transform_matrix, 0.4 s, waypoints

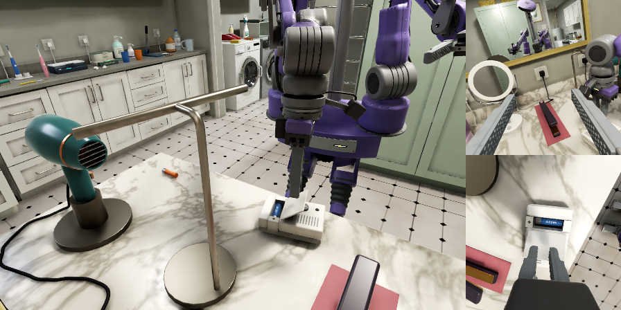R 560 44 910, 10 3 -99, -99 -13 -10, 16. L 445 251 1135, 93 -37 -7, -38 -92 -14, 80. Camera 974 143 1205, -77 -43 -47, -47 88 -4
right matrix: 0.134 -0.986 0.098 0.560 -0.991 -0.132 0.026 0.044 -0.012 -0.101 -0.995 0.910; gripper: 0.016
left matrix: 0.012 -0.375 0.927 0.445 -0.157 -0.916 -0.369 0.251 0.988 -0.141 -0.070 1.135; gripper: 0.080

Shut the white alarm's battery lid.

right matrix: 0.125 -0.987 0.099 0.555 -0.992 -0.123 0.023 0.081 -0.011 -0.101 -0.995 0.897
left matrix: 0.012 -0.375 0.927 0.445 -0.157 -0.916 -0.369 0.251 0.988 -0.141 -0.070 1.134
